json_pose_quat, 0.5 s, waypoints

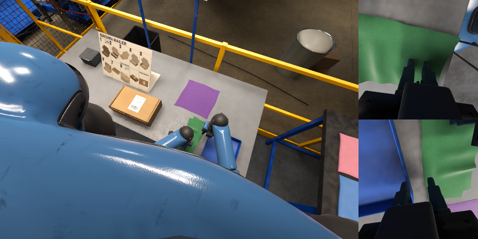R 394 -22 65, 0 9 -100, 1 100 9, 36. L 289 79 14, 0 -1 -100, -99 11 0, 18. Base. Camera 83 24 896, 36 17 -92, 42 -91 0
{"right": {"position": [0.394, -0.022, 0.065], "rotation": [0.001, 0.005, 0.999, 0.047], "gripper": 0.036}, "left": {"position": [0.289, 0.079, 0.014], "rotation": [0.001, 0.666, -0.746, 0.003], "gripper": 0.018}, "base": [0.000, 0.000, 0.000]}

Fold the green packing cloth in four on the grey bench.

{"right": {"position": [0.394, -0.022, 0.066]}, "left": {"position": [0.266, 0.079, 0.012], "rotation": [0.002, 0.693, -0.721, 0.003]}}
